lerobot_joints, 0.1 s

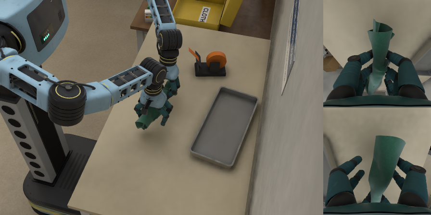R joints 86 23 -104 87 -93 74 68, 485 -65 85, 0 0 -100, -100 6 0, 63, tips 19 -40 131, 19 39 131, -19 39 131, -19 -39 131. L joints 77 29 -93 87 -93 68 55, 493 42 85, -1 -26 -97, 100 -4 0, 0, tips 19 13 131, 19 -3 131, -19 -5 131, -19 12 131. Torso joints 808. Base. Camera 750 -859 1145, -18 61 -77, 96 28 0
{"right_j1.pos": 85.7, "right_j2.pos": 22.9, "right_j3.pos": -103.7, "right_j4.pos": 86.8, "right_j5.pos": -93.4, "right_j6.pos": 74.5, "right_j7.pos": 68.2, "right_grip.pos": 57, "right_thumb_x.pos": 18.7, "right_thumb_y.pos": -40.5, "right_thumb_z.pos": 131.4, "right_index_x.pos": 18.6, "right_index_y.pos": 39.2, "right_index_z.pos": 131.2, "right_middle_x.pos": -18.6, "right_middle_y.pos": 39.1, "right_middle_z.pos": 131.4, "right_ring_x.pos": -18.6, "right_ring_y.pos": -39.1, "right_ring_z.pos": 130.9, "left_j1.pos": 76.7, "left_j2.pos": 28.7, "left_j3.pos": -93.0, "left_j4.pos": 87.0, "left_j5.pos": -92.7, "left_j6.pos": 67.5, "left_j7.pos": 55.0, "left_grip.pos": 0, "left_thumb_x.pos": 18.6, "left_thumb_y.pos": 13.2, "left_thumb_z.pos": 130.7, "left_index_x.pos": 18.6, "left_index_y.pos": -3.2, "left_index_z.pos": 131.0, "left_middle_x.pos": -18.6, "left_middle_y.pos": -5.4, "left_middle_z.pos": 130.5, "left_ring_x.pos": -18.6, "left_ring_y.pos": 11.8, "left_ring_z.pos": 130.7, "t1.pos": 808.5, "forward.pos": 0.0, "left.pos": 0.0, "turn_left.pos": 0.0}

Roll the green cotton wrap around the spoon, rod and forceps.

{"right_j1.pos": 85.7, "right_j2.pos": 22.9, "right_j3.pos": -103.7, "right_j4.pos": 87.1, "right_j5.pos": -93.5, "right_j6.pos": 74.5, "right_j7.pos": 68.4, "right_grip.pos": 64, "right_thumb_x.pos": 18.7, "right_thumb_y.pos": -43.8, "right_thumb_z.pos": 131.2, "right_index_x.pos": 18.6, "right_index_y.pos": 43.9, "right_index_z.pos": 130.9, "right_middle_x.pos": -18.6, "right_middle_y.pos": 43.7, "right_middle_z.pos": 131.2, "right_ring_x.pos": -18.6, "right_ring_y.pos": -43.7, "right_ring_z.pos": 130.6, "left_j1.pos": 76.7, "left_j2.pos": 29.2, "left_j3.pos": -93.1, "left_j4.pos": 88.1, "left_j5.pos": -93.6, "left_j6.pos": 67.0, "left_j7.pos": 58.9, "left_grip.pos": 0, "left_thumb_x.pos": 18.7, "left_thumb_y.pos": 0.3, "left_thumb_z.pos": 125.0, "left_index_x.pos": 18.6, "left_index_y.pos": 15.5, "left_index_z.pos": 120.2, "left_middle_x.pos": -18.6, "left_middle_y.pos": 12.8, "left_middle_z.pos": 120.1, "left_ring_x.pos": -18.6, "left_ring_y.pos": -7.1, "left_ring_z.pos": 121.8, "t1.pos": 808.5, "forward.pos": 0.0, "left.pos": -0.1, "turn_left.pos": 0.0}
